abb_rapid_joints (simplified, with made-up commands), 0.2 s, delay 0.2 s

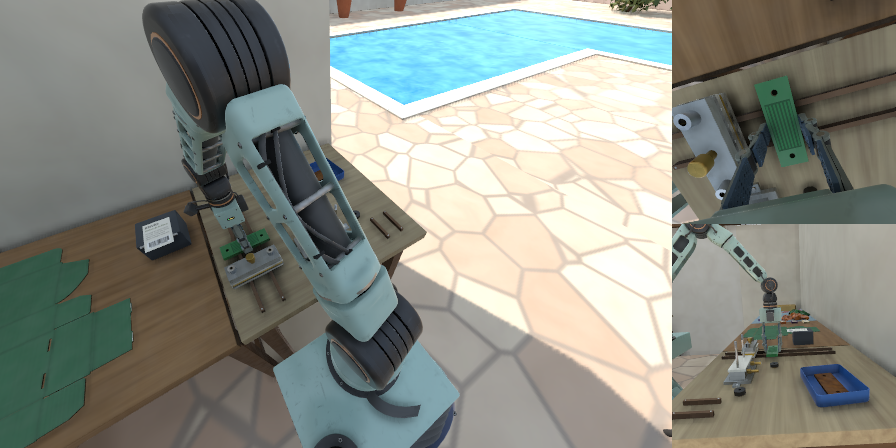R joints -13 32 2 106 0 42 -75, 492 121 39, 0 1 -100, 100 -1 0, 50. Torso joints 293. Camera -15 94 625, 54 -34 -77, -54 -84 0
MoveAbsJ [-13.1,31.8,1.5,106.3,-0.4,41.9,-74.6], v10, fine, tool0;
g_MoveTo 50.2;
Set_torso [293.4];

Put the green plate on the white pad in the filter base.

MoveAbsJ [-13.0,30.3,1.6,106.1,-0.4,43.6,-74.6], v80, fine, tool0;
g_MoveTo 44.0;
